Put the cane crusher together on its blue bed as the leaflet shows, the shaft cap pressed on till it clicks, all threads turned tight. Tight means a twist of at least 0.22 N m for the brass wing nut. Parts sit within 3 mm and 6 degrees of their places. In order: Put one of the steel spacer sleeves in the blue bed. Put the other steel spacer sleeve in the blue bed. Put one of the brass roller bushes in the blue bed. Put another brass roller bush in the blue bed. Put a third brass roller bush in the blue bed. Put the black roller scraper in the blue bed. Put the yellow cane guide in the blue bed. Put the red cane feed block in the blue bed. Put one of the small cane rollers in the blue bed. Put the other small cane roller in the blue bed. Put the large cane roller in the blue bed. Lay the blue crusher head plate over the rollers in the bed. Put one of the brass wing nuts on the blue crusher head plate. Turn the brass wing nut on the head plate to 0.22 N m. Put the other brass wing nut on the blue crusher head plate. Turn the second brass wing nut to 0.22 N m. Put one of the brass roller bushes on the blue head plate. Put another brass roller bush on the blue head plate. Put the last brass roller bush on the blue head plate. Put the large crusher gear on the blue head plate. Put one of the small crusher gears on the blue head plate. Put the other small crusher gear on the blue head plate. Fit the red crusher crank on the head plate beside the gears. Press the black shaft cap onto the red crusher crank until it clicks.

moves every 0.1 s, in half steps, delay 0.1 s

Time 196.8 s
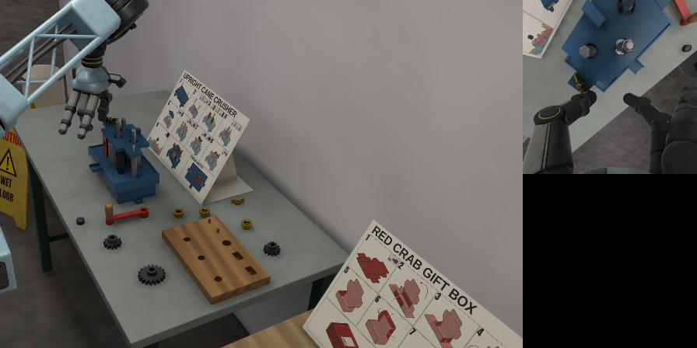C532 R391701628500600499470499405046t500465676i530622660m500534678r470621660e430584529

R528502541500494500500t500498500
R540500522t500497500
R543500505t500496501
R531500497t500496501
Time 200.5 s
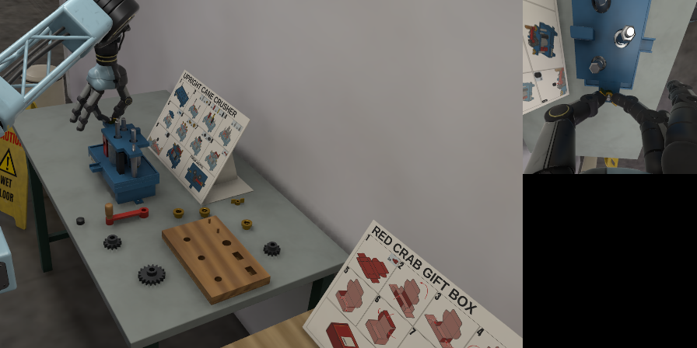C532 R399702638500600500416500446009t500481674i530601673m500513676r470601674e424588534

R505500498500546500500i500495502
R505500498501544498500r500498501
R506500497500534500500r500496501
R506500497500524500500
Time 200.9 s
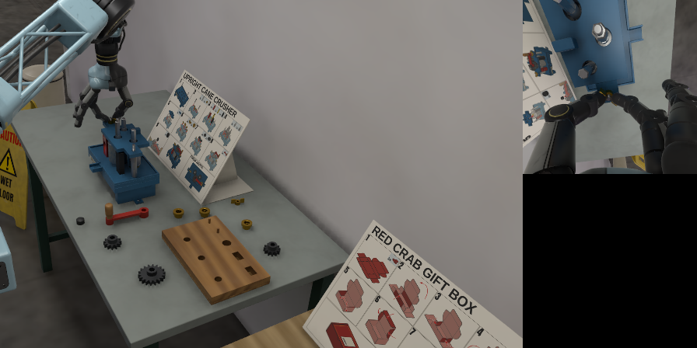C532 R399702638500600500404500473009t500481674i530596676m500513676r470598675e422586535

R501500498500494500500
hold
hold
hold
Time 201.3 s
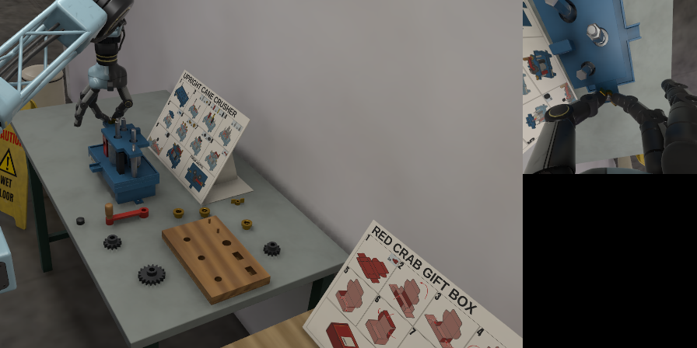C532 R399702638500600500404500473008t500481674i530595676m500512676r470594676e422586535

hold
R503500499500514500500
R503500499500524500500
R501500498500520500500
hold
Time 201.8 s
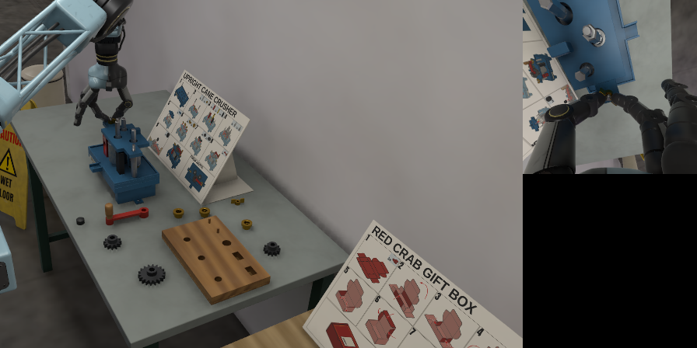C532 R399702638500600500402500481009t500481674i530595676m500513676r470594676e421585535

hold
R501498498t500514494m500477489
Rt500505498m500492497
Rt500499500m500500501
R501500498m500501500
Rt500499500
R501498498m500500499
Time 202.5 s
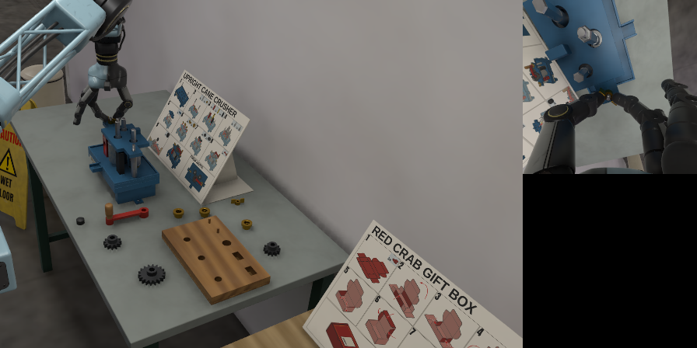C532 R399702638499600500401500484012t500479675i530595676m500514678r470594676e421585535

Rt500497500i500502499m500503499r500502499
R501494498t500492500i500511494m500510500r500511495
R501480498t500487500i500517491m500516500r500516491
R501460498t500482500i500517490m500518501r500521488
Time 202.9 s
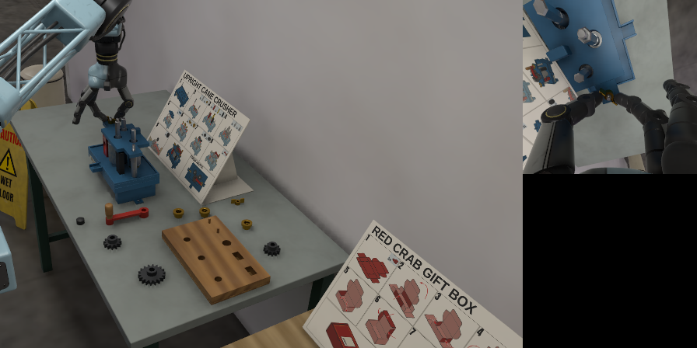C532 R399701638500600500401500485023t500474675i530600673m500520677r470600673e421585535

R503434499501504498500i500515490m500514501r500519487
R510416494500510500500t500489501i500514490m500510501r500514490
R533418482500528500500t500496501i500511492r500508493
R559432471500546500500
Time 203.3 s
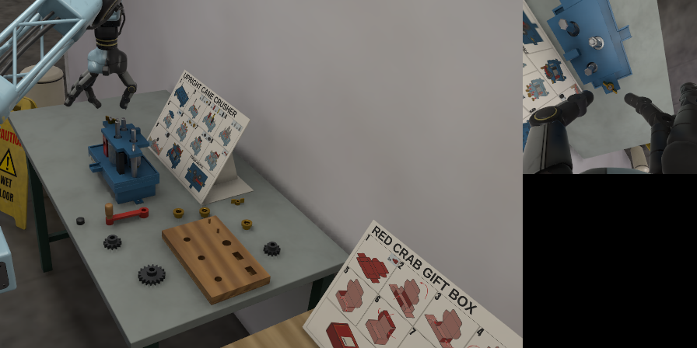C532 R400688638500600501401500490055t500458676i530620661m500537678r470621660e420578531

R575448464495560502500t500501500i500502498r500502498
R579458461492564502500e528474470
R580466462491564504500i500502498e530482471
R583468461490564506500i500504496
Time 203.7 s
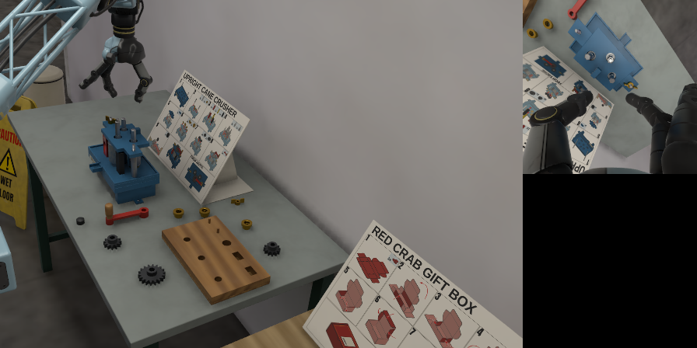C532 R415677630499600498405500532057t500458676i530622660m500539678r470624657e424568524

R581472460492564507500
R581474460492564507500
R582480459493564508500
R581480460492566510500
